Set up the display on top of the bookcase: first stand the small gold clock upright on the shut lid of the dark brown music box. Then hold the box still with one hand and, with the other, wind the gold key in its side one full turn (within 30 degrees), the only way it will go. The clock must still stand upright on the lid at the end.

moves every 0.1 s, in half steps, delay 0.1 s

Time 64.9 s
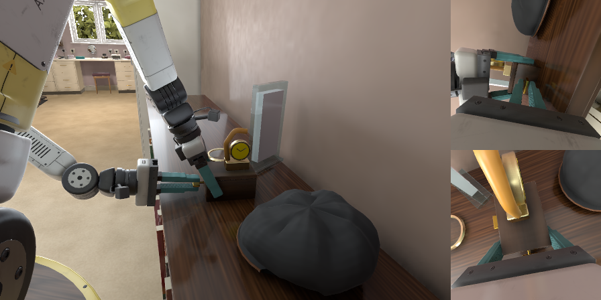C523 R495595399542591507517500402090e454466337 L484592397595514527486599496008e346533385

hold
hold
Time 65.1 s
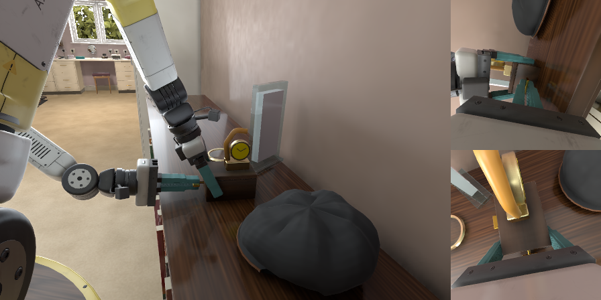C523 R495595399542591507517500402090e454466337 L484592397595513527487599497007e346534385

hold
hold
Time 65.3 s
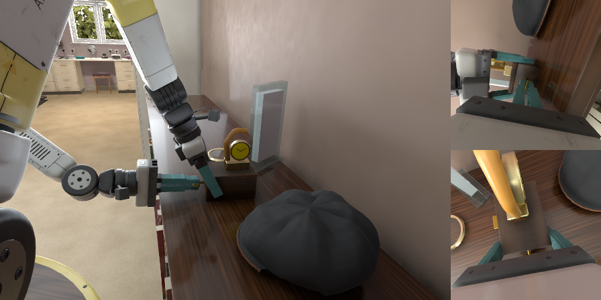C523 R495595399542591507517500402090e454466337 L484592397595513527488599497007e346535385

L499500498479498498500
L499500498460496492500
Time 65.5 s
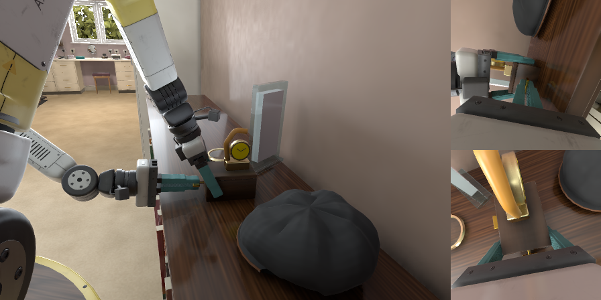C523 R495595399542591507518500402090e454466337 L484592397595513528488599497007e346535385

L499500498460494492500
L499500498469494495500
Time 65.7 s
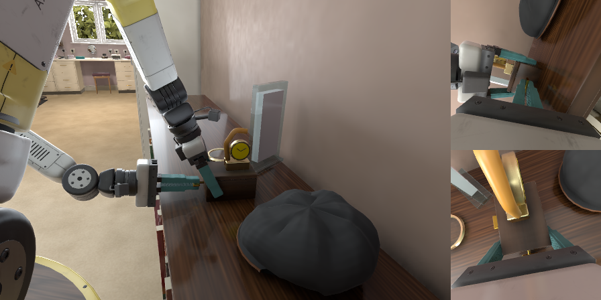C523 R495594399542591507518500402090e454466337 L484592397596513526492598482007e343538384

L499500498482496499500
hold
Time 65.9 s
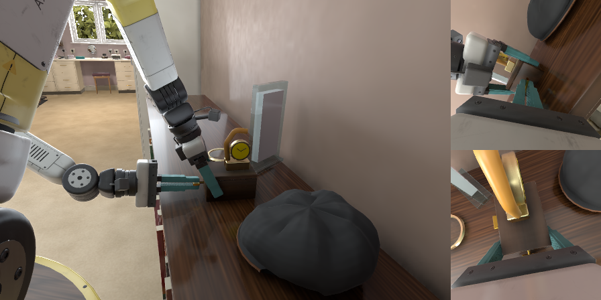C523 R495594399542591507518500402090e455466337 L484592397596512526496596471007e342541384

hold
L499500498479496498500e494510499
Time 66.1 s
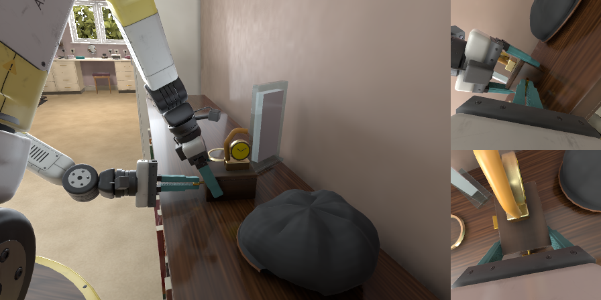C523 R495594399542591507518500402090e455466337 L484592397596512526497595469007e341542384

L499500498457492492500e485528496
L499502498436490487500e481542494
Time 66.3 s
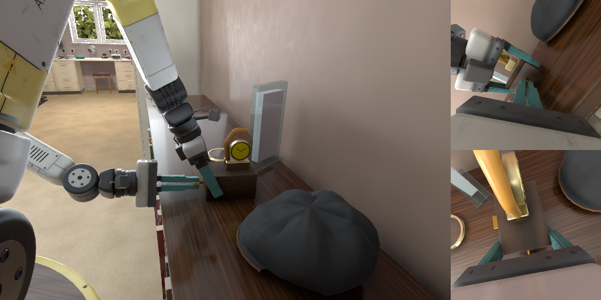C523 R495594399541591507518500402090e455466337 L484592397596512526498593463006e340544384

L499502498420488482500
L499502498406488477500
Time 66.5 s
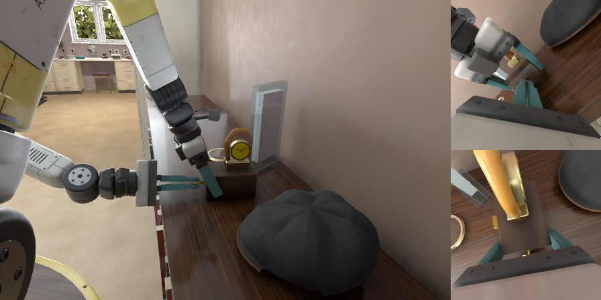C523 R495594399542591507517500402090e455466337 L484592397595512527506582443006e338550383

L500500497399486475500
R499498498500502500500 L500500500398484473500
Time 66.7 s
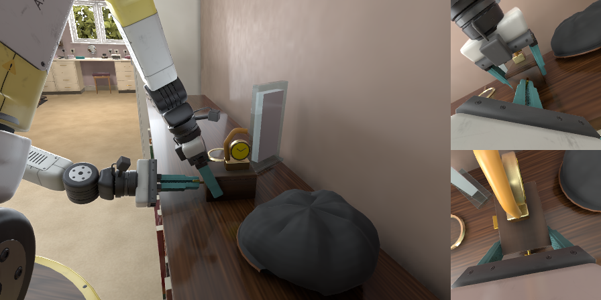C523 R495595399542591507518500402090e454466337 L484592397595513527515557419006e335556381

L500500500399482470500e485578476
L498500501397480469500e488586474
